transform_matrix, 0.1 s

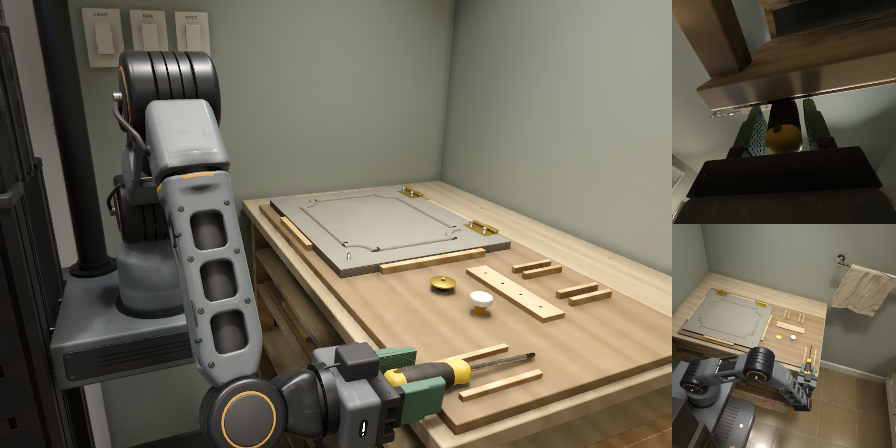R 296 -453 33, 100 1 -7, -1 100 2, 45. Base. Camera 50 -822 362, 36 87 -33, 93 -37 1
matrix: -0.070 -0.011 0.997 0.296 0.018 1.000 0.012 -0.453 -0.997 0.019 -0.070 0.033; gripper: 0.045
base: 0.000 0.000 0.000

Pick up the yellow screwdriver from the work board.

matrix: -0.069 -0.012 0.998 0.296 0.019 1.000 0.014 -0.452 -0.997 0.019 -0.069 0.032
